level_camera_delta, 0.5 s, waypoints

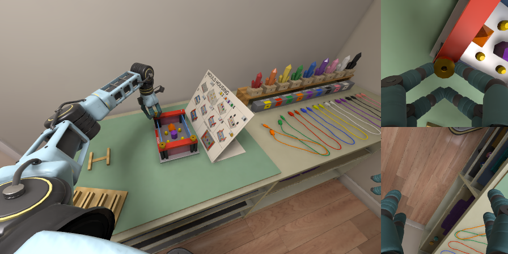R 473 328 103, 0 100 0, -76 0 65, 112, tips 19 -66 131, 19 66 131, -19 66 131, -19 -66 131. L -189 488 566, 0 100 0, 73 0 -69, 21, tips 20 18 130, 19 -19 130, -19 -5 126, -19 5 126. Base. Head 27 45. Camera 602, 0 71 70, 100 0 0

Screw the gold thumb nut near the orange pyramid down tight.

R500500500500500500500i500500500m500500500r500500500 L501500498500490500486t499474487i501538478m500523483r500476483 B500500500
